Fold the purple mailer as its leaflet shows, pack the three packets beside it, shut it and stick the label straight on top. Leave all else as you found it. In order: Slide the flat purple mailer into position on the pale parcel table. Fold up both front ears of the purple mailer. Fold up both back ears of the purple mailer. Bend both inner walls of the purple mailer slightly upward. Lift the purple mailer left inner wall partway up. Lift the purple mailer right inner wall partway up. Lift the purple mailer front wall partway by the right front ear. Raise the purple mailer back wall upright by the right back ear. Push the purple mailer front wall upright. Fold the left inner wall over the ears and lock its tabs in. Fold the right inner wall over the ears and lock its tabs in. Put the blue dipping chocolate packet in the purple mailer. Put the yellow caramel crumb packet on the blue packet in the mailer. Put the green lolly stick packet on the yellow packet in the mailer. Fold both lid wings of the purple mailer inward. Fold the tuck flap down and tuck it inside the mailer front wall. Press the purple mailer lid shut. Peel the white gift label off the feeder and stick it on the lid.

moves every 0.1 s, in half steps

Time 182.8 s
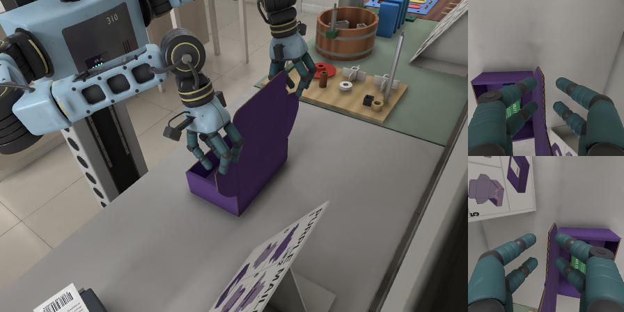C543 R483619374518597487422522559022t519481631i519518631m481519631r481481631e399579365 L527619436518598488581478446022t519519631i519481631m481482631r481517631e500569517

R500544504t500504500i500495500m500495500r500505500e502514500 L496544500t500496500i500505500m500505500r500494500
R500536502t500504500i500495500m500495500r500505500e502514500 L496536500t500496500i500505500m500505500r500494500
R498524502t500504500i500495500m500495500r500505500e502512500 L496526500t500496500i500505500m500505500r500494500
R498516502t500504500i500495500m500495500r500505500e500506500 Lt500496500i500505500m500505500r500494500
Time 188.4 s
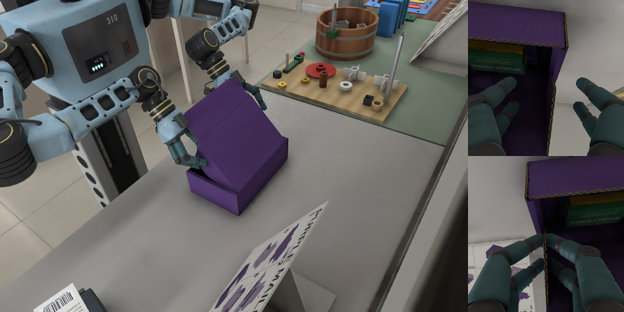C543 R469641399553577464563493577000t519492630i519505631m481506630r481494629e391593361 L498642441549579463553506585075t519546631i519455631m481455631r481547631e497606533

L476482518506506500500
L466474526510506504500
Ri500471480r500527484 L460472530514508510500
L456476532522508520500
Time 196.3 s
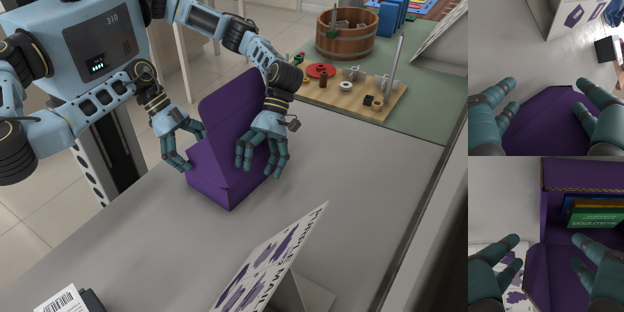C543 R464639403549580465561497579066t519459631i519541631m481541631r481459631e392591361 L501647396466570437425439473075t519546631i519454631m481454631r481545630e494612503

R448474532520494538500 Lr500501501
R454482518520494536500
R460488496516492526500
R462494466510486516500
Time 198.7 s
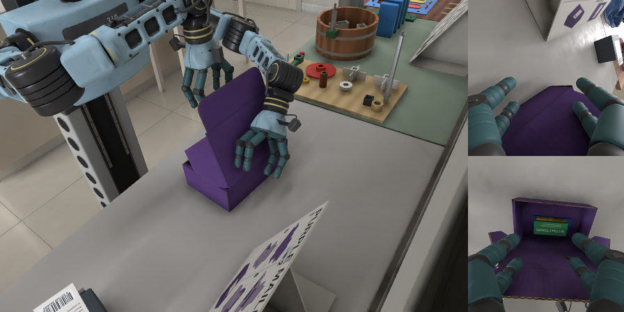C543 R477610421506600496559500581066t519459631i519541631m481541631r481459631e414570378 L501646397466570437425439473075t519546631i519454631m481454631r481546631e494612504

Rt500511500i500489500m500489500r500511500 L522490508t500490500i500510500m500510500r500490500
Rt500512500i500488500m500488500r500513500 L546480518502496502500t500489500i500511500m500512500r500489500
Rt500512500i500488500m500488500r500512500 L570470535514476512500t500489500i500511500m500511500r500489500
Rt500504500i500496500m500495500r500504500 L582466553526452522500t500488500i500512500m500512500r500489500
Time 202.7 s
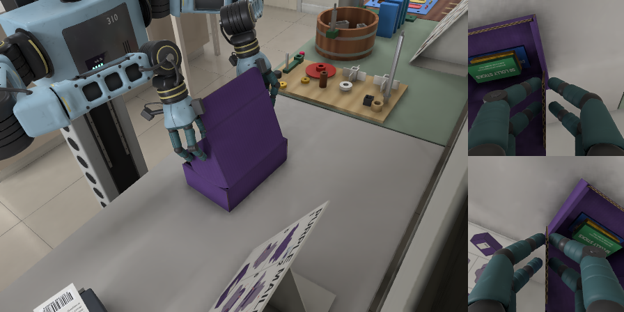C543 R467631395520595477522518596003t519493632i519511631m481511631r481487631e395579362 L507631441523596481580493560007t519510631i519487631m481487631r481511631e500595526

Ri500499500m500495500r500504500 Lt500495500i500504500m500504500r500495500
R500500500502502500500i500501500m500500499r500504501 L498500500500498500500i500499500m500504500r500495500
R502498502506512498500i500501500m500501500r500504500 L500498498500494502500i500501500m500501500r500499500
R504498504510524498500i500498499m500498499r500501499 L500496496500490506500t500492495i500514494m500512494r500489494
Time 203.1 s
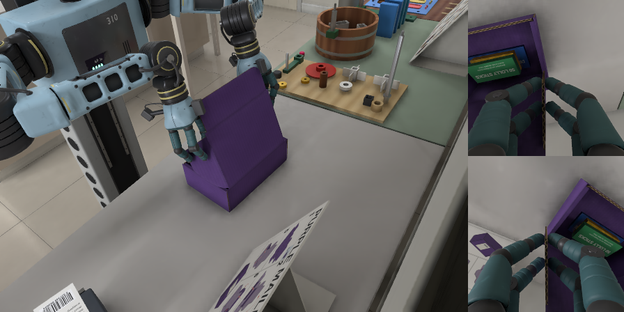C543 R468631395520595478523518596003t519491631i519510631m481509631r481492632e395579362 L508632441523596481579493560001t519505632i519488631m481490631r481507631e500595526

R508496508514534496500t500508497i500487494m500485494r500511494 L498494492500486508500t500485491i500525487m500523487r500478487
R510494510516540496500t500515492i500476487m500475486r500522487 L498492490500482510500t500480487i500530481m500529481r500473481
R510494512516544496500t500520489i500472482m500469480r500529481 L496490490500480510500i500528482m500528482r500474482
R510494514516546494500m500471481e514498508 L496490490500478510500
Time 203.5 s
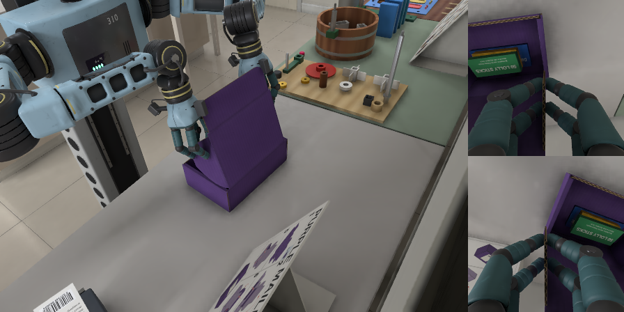C543 R469631396518596481539511591000t519493630i519507630m481506631r481493630e396580363 L508631440520597483575496566000t519504630i519491630m481492630r481505630e500595523

R512494514514548494500t500518490 L496492490498478508500t500482489
R514494514514548494500 L496492490498478508500
R512496512510544492500 L494494492496480504500
R506498514506536490500 L492498494494484502500
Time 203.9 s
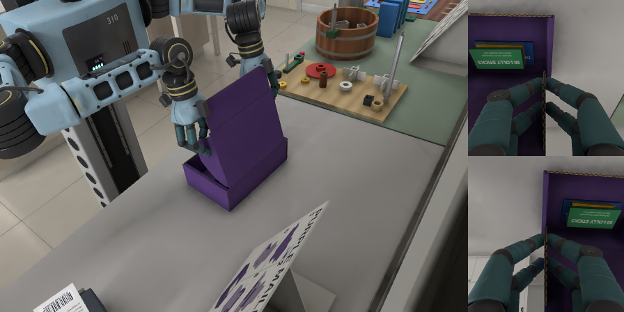C543 R472630398516597484564502577000t519493630i519506630m481506630r481493630e399580364 L508630438517597485565500576000t519504630i519491630m481492630r481505630e501595520

R496506516498524484500 L486506502488488494500
R486514520492514480500 L480514512484492486500
R478522522486506476500 L474522518480496480500
R476526524482502476500 L472526520478498478500
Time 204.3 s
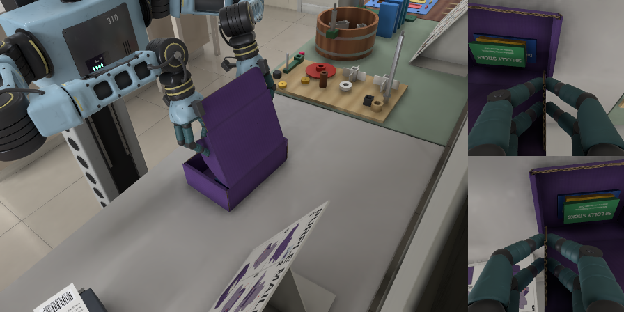C543 R471632400523595480573497569000t519493630i519506630m481506630r481493630e398581364 L506632439523595479561503579000t519504630i519491630m481492630r481505630e500597524

R476530522480500476500 L474530520478500478500
R478532520478500476500 L476532520478500476500
R478534518478500476500 L478534518478502476500
R480536518480500476500 L478536516478502478500
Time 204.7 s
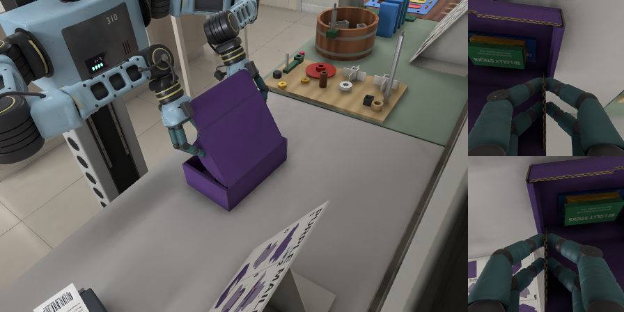C543 R468636403536588468573495569000t519493630i519506630m481506630r481493630e398583363 L502636442535588468561505579000t519504630i519491630m481492630r481505630e498600533

R482536516482498478500 L480536514480502480500
R484534514484498480500 L482534512482500482500
R490526510488498486500 L488524508488500486500
L492516504
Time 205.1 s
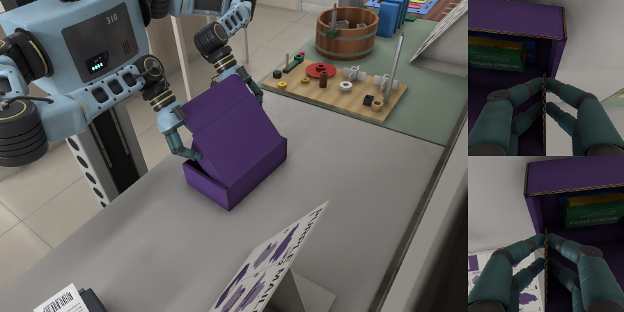C543 R465641405546579460572493569000t518493630i519506630m481506630r481493630e399585364 L500641443545579458562506578000t518504630i519491630m481493630r481505630e496602540

hold
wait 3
Lt500490495i500515493m500514493r500486493
L498502500t501500500i500501500m500499500r500499500
Lt500502500i500498500m500498500r500502500
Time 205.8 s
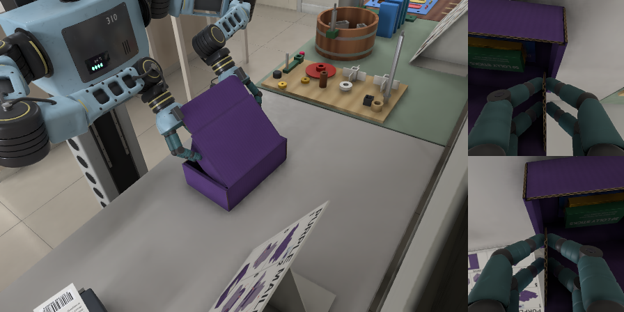C543 R465641405548577458572493570000t518493630i519506630m481506630r481493630e400586364 L500642444546578457562506578000t519505631i519491631m481492630r481506630e495603541

Ri500474483r500528482 L498502500t500504500i500496500m500496500r500504500
Lt500512499i500489499m500489500r500511500
R498504500 Lt500520499i500484500m500482501r500519500
Lt500520499i500489500m500488501
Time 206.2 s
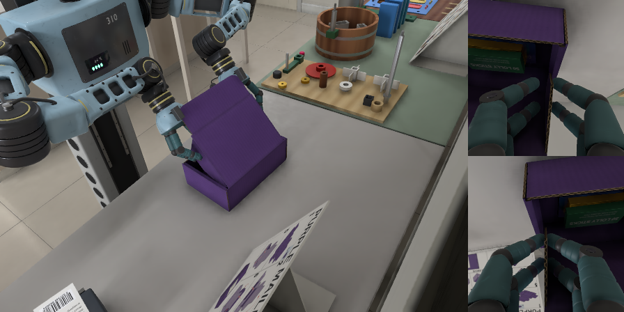C543 R465641405548577458572493570000t518493630i519506630m481506630r481493630e400586364 L500642444545578458562506578021t519518630i519481630m481482630r481516630e495603540

Lt500512500i500494501r500509501
Lt500501501
L498500500500500500500t500496501
hold
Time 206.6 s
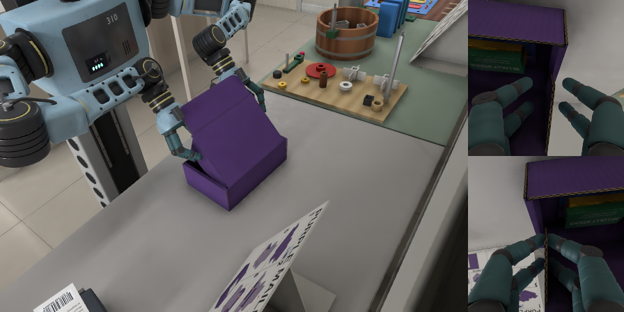C543 R465641405548577458571493570000t518493630i519506630m481506630r481493630e399586364 L500642444545579458562506578036t519527631i519475631m481476631r481526631e495603540

hold
hold
L498498502
L496496504
L494494506502502500500
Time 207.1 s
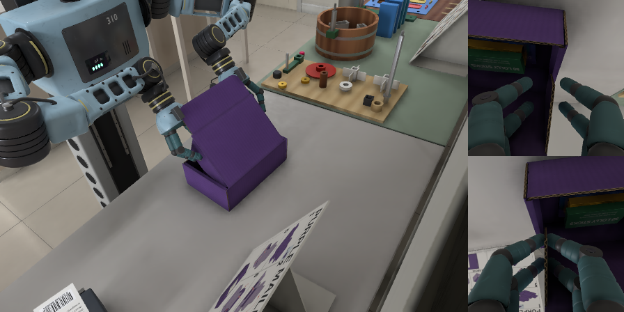C543 R465641405548577458571493570000t518493630i519506630m481506630r481493630e400586364 L499642444545579458562506578034t519525631i519475631m481476631r481526631e495603541

L486490512504502500500
L476482520506504500500e502484508
L468476530510504502500
L462474536516506508500
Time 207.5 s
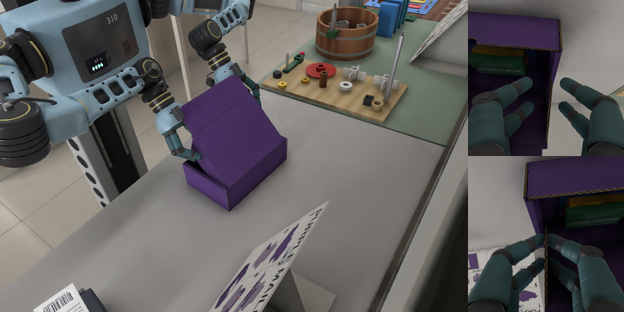C543 R465641405548577458571493570000t518493630i519506630m481506630r481493630e400586364 L497640447544580459564505577034t519525631i519475631m481476631r481526631e496601542

L460474538524506516500
L460478538532506528500
L466482532532506530500
hold
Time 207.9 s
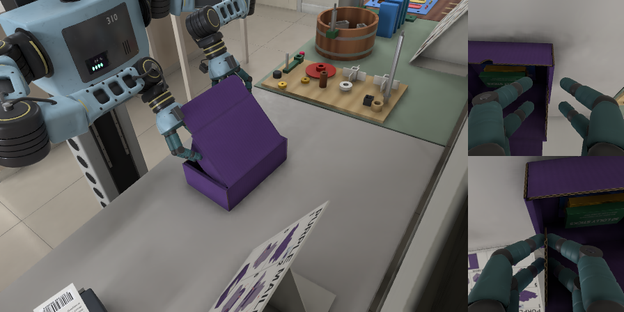C543 R465641405548577458571493570000t518493630i519506630m481506630r481493630e400586364 L490636453532590471566501575034t519525631i519475631m481476631r481526631e496598541

L488494510
L494498504506502504500
hold
L498498500
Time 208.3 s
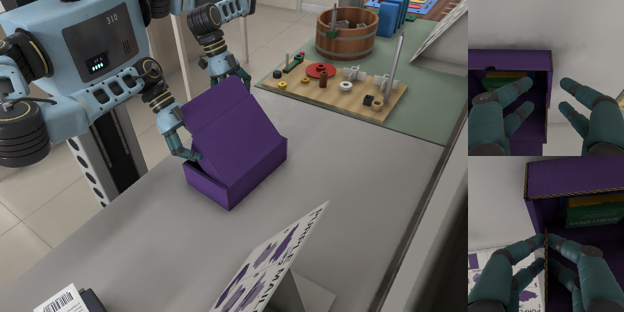C543 R465641405548577458571493570000t518493630i519506630m481506630r481493630e400586364 L489636454529592474567500574034t519525631i519475631m481476631r481526631e497597540

hold
L500498500
L506498508
Rt500518489r500527483 L516498522498506500500
L542500546494532500500
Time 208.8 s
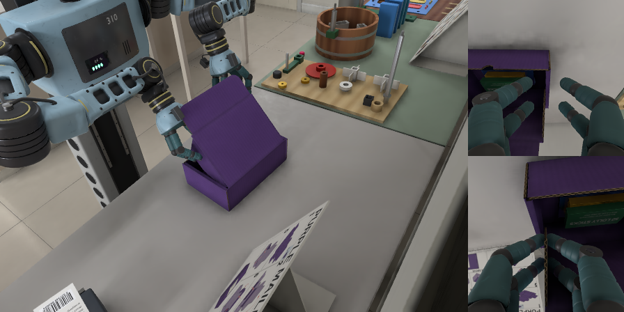C543 R465641405548577459571493570000t518493630i519506630m481506630r481493630e400586364 L491636456528592474568500573034t519525631i519475631m481476631r481526631e497597541

L565496565488562498500
L566486559474584492500
L552470540462594486500
L538450516452596482500
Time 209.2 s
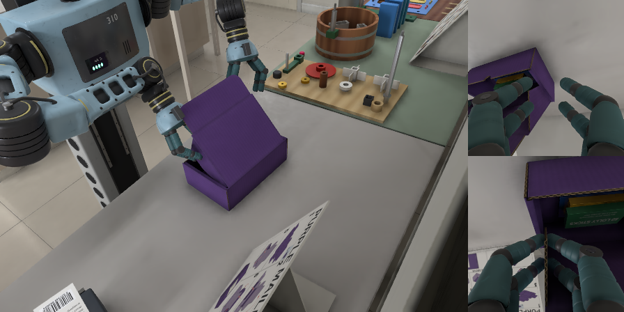C543 R465641406548577458571493570000t518493630i519506630m481506630r481493630e399586364 L499634463516588456590505543034t519525631i519475631m481476631r481525631e485589564

L530436500446596480500
L524434494442594476500
L520440492438590470500
L508452488436586459500
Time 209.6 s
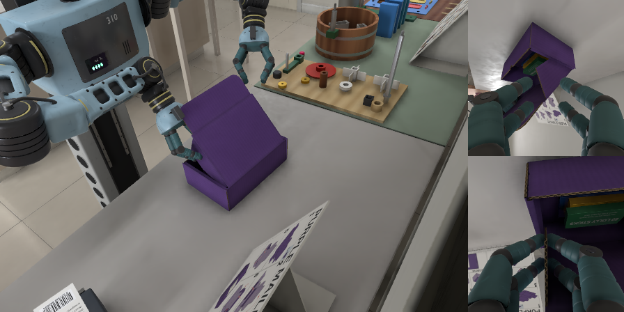C543 R465641406548577459571493570000t518493630i519506630m481506630r481493630e400586364 L503624463491567427599497486034t519525631i519475631m481475631r481525631e476584572

L496464482432580451500
L486472474428578445500
L480478468426576443500
L478480466426574443500
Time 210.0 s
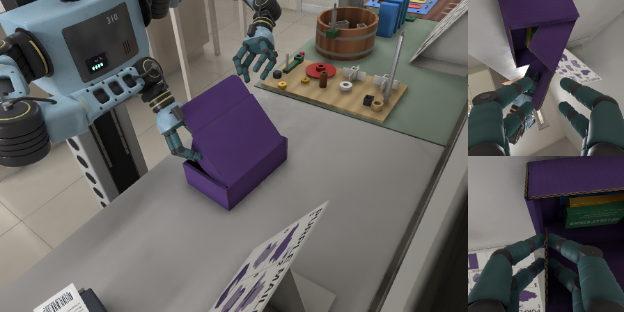C543 R465641406548577459571493570000t518493630i519506630m481506630r481493630e399586364 L501619459472542414579459454034t519525631i519475631m481475631r481525631e477585572

L478484468428570445500
L482488478446552460500
L488492488468530476500
hold
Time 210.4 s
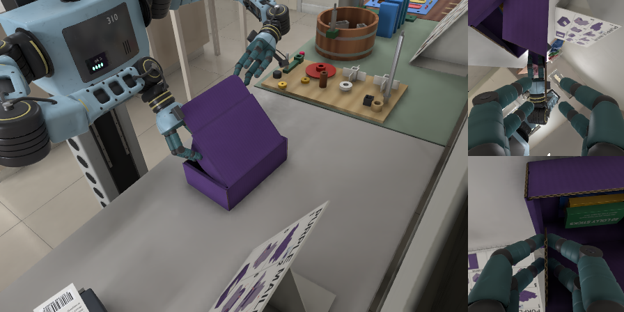C543 R465641406548577459571493570000t518493630i519506630m481506630r481493630e399586364 L498617455455525414554431452034t519525631i519475631m481475631r481525631e482590567

L496498498
hold
hold
L492502486t500495500i500506500m500504500r500495500
L486506470
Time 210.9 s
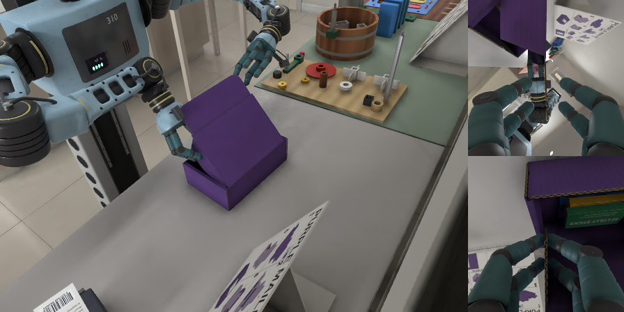C543 R465641406548577459571493570000t518493630i519506630m481506630r481493630e400586364 L498617455455524414553430452032t519524631i519476631m481476631r481525631e483590566

L480510456t500495500i500506500m500504500r500495500
L478512450t500495500i500506500m500504500r500495500e524512470
L478512450t500495500i500506500m500504500r500495500
L480510456502500500500t500495500i500506500m500504500r500495500
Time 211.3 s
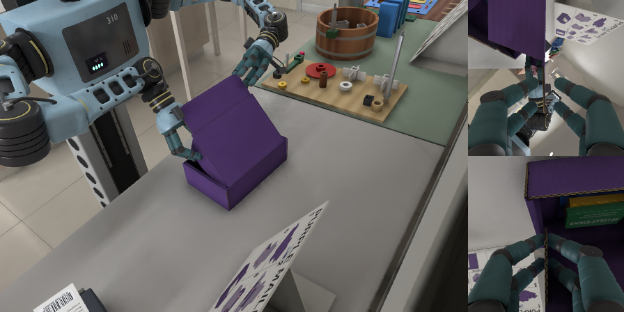C543 R465641406548577459571493570000t518493630i519506630m481506630r481493630e400586364 L495619448454524414553430452017t519517631i519484631m481481631r481518631e486592562

L486506468t500495500i500506500m500504500r500495500
Lt500495500i500506500m500504500r500495500
L496500492500500500500t500495500i500501500m500504500r500495500
Lt500495500m500504500r500495500
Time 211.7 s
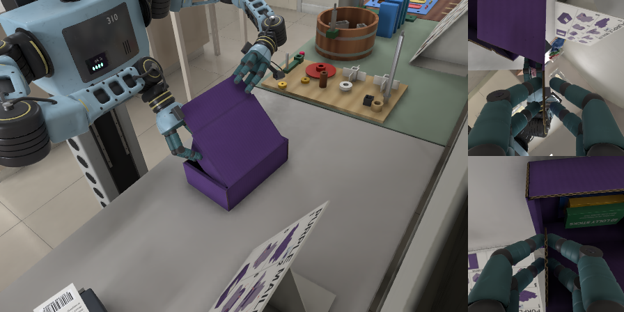C543 R465641406548577459571493570000t518493630i519506630m481506630r481493630e400586364 L494620444454525415553431451007t519512631i519489632m481485631r481513631e487593560

Lt500495500m500504500r500495500
Lt500495500m500504501r500495500
L498498500t500496500m500504501r500495500
Lt500499500i500502500m500501500r500499500
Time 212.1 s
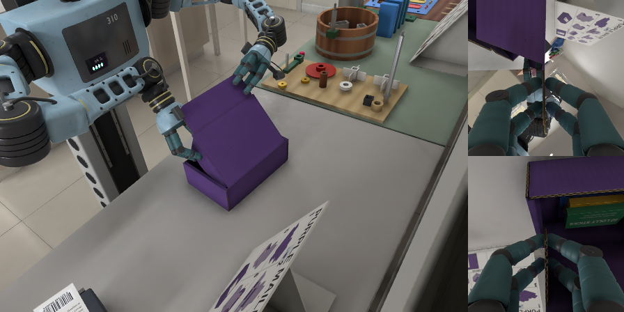C543 R465641406548577459571493570000t518493630i519506630m481506630r481493630e400586364 L494620444454525415553431451001t519505631i519488631m481489632r481507631e487594560

Lt500494497i500512495m500510495r500491495
Lt500488493i500521490m500519489r500482489
Rr500526484 Lt500485491i500525486m500524486r500477486
hold
L498496502r500479487
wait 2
R496506500t500510495i500486493m500484492r500514493
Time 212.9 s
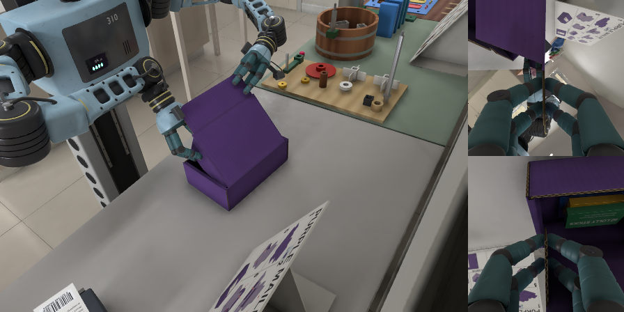C543 R465641406548578459571493570000t518493630i519506630m481506630r481494630e400586364 L493620444454525415553431451000t519504630i519491631m481491630r481505630e487593560

R494508500t500500501i500501500m500499500r500499500 L498498500
R492510502t500498500i500502500m500502500r500498500
R490508504t500496500i500504500m500504500r500496500
R486502510500498504500t500490499i500511500m500512499r500489500
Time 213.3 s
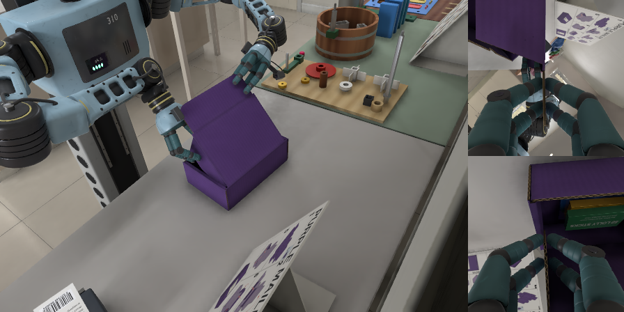C543 R465642406547578459571494570005t518489630i519510630m481510631r481490630e400586364 L494619444454525415553431451000t519504630i519491631m481491630r481505630e487593560

R480492514500498506500t500475500i500523501m500525500r500476501e508490504
R472482524500496508500t500465499i500529501m500530500r500471501
R464472530502494512500t500477500m500522500
R458470538512494524500t500491500
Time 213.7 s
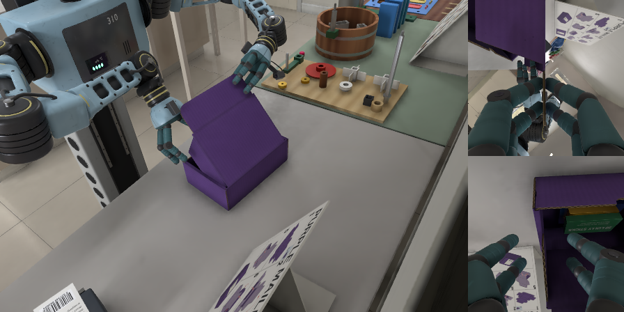C543 R461639410544581461570497572064t518457630i519537631m481538631r481463632e401584365 L494619444454525415553431451000t519504630i519491630m481491630r481505630e487593560

R452470536522492534500t500501501
R454478526526494536500i500503500
R460486508522494528500
R460492480512488518500r500499500
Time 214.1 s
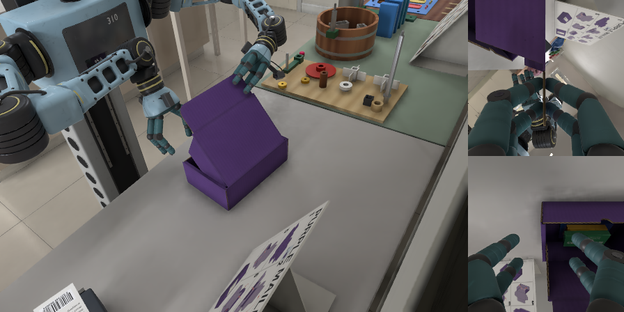C543 R454636414531591472568499574066t518459631i519541631m481541631r481460631e399583364 L494619444454525415553431451000t519504630i519491630m481491630r481505630e487593560

R456494454506484510500
R447484430506484504500
R445468420510488504500
R455432426516502508500
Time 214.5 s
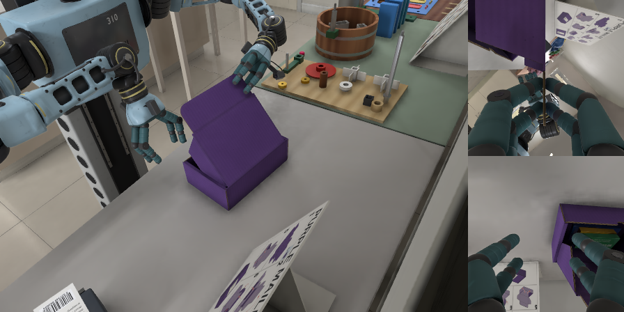C543 R446633404530593479561498579066t518459631i519541631m481541631r481459631e384583357 L494619444454525415553431451000t518504630i519491630m481491630r481505630e487593560

R474396442520512512500e430456489
R508366472522514518500
R538358502524510522500
R562386532520504524500
